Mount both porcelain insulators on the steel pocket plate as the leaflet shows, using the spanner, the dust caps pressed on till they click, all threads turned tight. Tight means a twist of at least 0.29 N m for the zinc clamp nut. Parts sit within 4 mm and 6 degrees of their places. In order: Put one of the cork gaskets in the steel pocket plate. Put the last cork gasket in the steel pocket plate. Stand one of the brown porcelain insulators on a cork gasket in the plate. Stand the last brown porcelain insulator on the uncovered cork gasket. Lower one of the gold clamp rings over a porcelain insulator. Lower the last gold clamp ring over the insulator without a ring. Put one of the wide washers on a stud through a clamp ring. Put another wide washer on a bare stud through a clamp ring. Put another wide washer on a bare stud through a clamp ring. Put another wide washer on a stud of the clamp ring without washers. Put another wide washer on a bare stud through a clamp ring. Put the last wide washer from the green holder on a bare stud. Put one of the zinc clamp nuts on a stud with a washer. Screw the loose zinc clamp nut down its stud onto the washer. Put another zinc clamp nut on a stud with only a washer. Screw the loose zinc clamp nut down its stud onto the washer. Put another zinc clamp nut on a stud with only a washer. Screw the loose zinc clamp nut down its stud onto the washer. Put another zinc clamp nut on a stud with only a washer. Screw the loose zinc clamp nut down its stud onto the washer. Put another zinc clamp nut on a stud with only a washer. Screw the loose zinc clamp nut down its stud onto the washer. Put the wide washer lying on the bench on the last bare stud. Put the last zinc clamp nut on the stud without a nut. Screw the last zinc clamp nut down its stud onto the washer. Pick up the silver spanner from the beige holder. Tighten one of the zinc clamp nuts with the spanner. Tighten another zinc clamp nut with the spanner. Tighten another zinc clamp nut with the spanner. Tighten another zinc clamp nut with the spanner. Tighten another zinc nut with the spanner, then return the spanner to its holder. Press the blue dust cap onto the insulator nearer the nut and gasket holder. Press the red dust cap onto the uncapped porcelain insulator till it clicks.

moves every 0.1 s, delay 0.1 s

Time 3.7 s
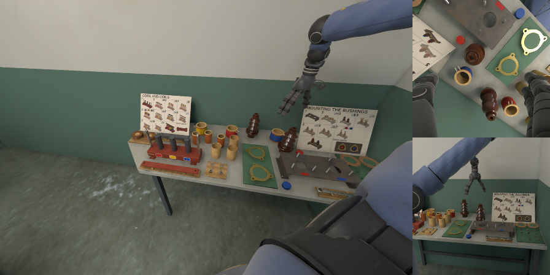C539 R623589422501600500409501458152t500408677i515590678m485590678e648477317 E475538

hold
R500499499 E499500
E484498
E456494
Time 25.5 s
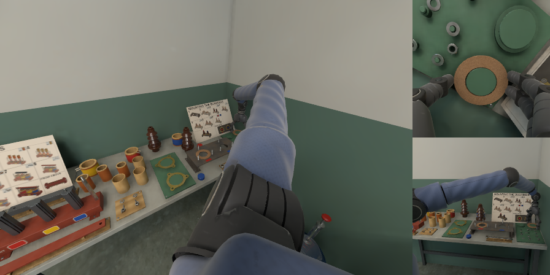C533 R571658516500600500413500548094t500438677i515555678m485555678e572536407 E432532

Rt500506500i500493500
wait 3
R500497497
R500495497
R500492496
R498487493
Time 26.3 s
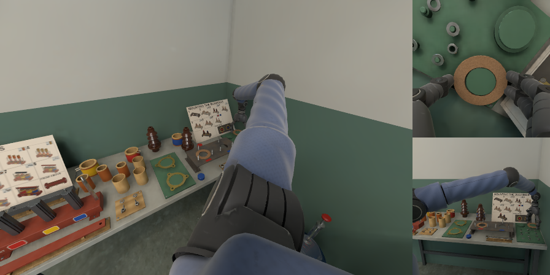C533 R571656516500600500412500548094t500438677i515554678m485555678e572535407 E432532

R491477482e505477493
R484469471500499500500e511463486
R480463463e515462482
R477462460e516466480
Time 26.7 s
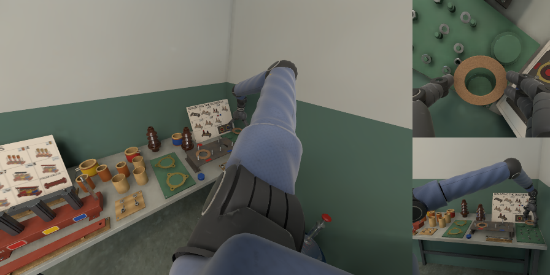C533 R565645506501600501412500548094t500438677i515554678m485555678e580518399 E432532

R476462459499499501500
R475463458499498501500
R473467456
R470474453498499501500
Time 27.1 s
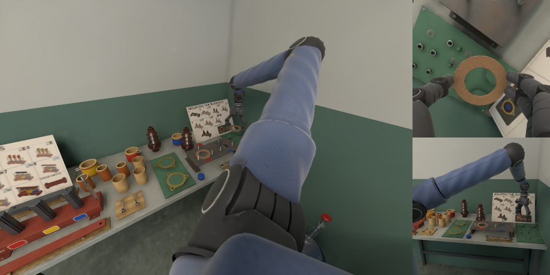C533 R552628485501600502411500546094t500438677i515554678m485555678e589502387 E432532

R468485451498498501500
R467497450
R467507450498499500500
R469513452499499500500
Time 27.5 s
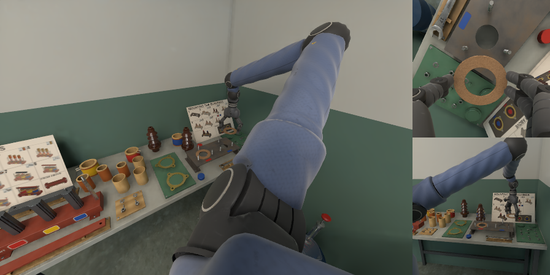C533 R540627466501600501410500544094t500438677i515554678m485555678e596497379 E432532

R474515460499499501500
R482512472
R490507485
R495502494
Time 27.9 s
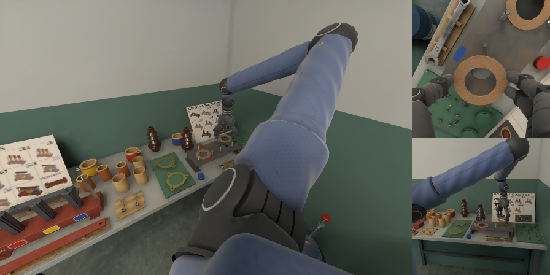C533 R532633453500600501410500543094t500438677i515554678m485555678e599499378 E432532

R499499498499499500500
hold
hold
R499501499
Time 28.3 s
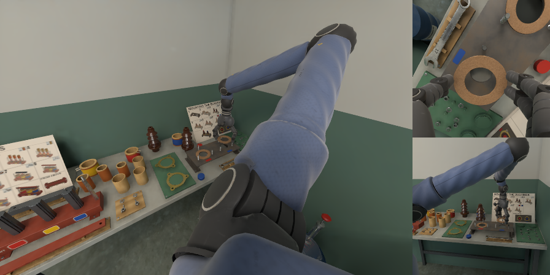C533 R532633453500600500410500543094t500438677i515554678m485555678e598499378 E432532

R499506498
R500511498
R500515498
R500517499
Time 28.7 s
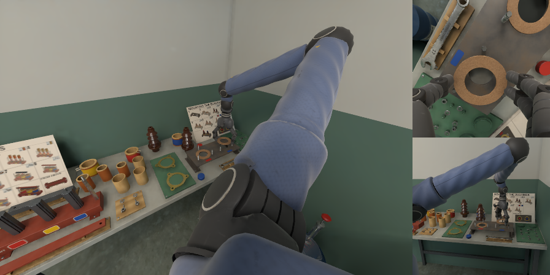C533 R531638453500600500410500543094t500438677i515554678m485555678e598501380 E432532

R500516499
R500512499
R500508498
R501504498
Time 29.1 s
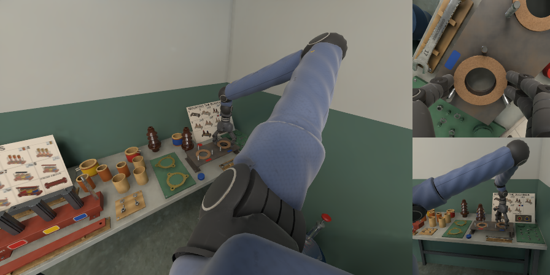C533 R531645453500600500410500543094t500438677i515554678m485555678e597504382 E432532

R501501499
R501500499
hold
hold
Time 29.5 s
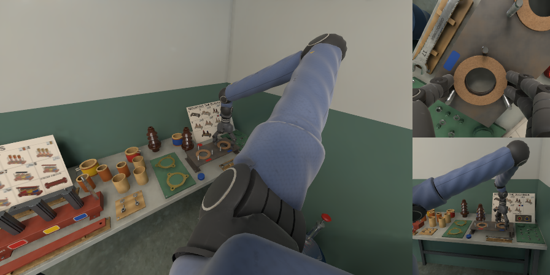C533 R531645453500600500410500543094t500438676i515554678m485555678e598504382 E432532

Rt500504500i500496500m500497500
Rt500501500i500499500m500499500
Rt500499500i500501500m500501500
Rt500498500i500503500m500503500
Rt500497500i500504500m500504500
Rt500496500i500506500m500506500
Rt500494500i500513500m500512500
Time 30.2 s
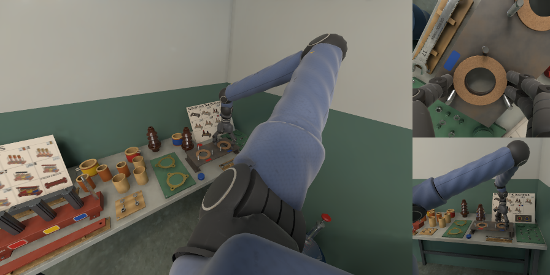C533 R531645453500600500410500543099t500435676i515556678m485557678e598504382 E432532

Rt500497500i500514500m500513500
Rt500499500i500512500m500511500
Rt500501500
hold
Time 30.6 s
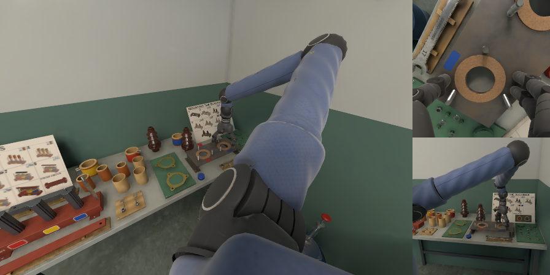C533 R531645453500600500410500543117t500432677i515572678m485571678e598504382 E432532

Ri500498500m500501500
R500498499i500495500m500499500
R500492499t500503500i500498500
R500485499t500511501i500494501m500492501
R500477499t500518501i500489502m500486502
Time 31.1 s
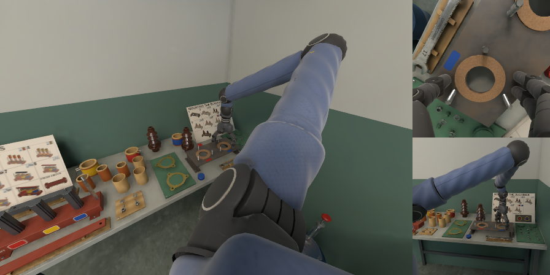C533 R531642453500600500410500543110t500436677i515568678m485569678e598503381 E432532

R499474498t500498500i500497500m500498500
R499478498t500501500i500494500m500496500
R500484499t500488499i500505499m500505499
R500491499
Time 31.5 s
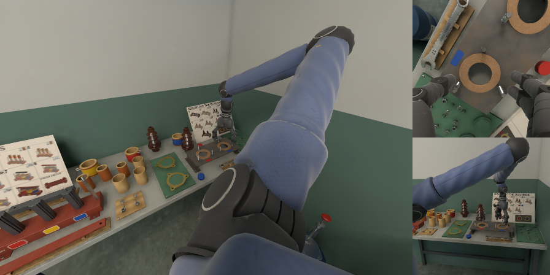C533 R531633453500600500410500543101t500439677i515562679m485563679e598499378 E432532

hold
hold
R500499499
hold
hold
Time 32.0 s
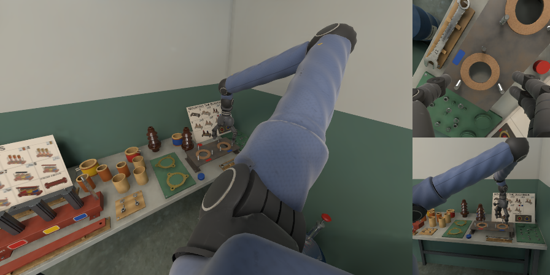C533 R531633453500600500410500543111t500432677i515567678m485566678e598498378 E432532

R500499500
hold
R500498500
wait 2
R499497498t500502500i500499500
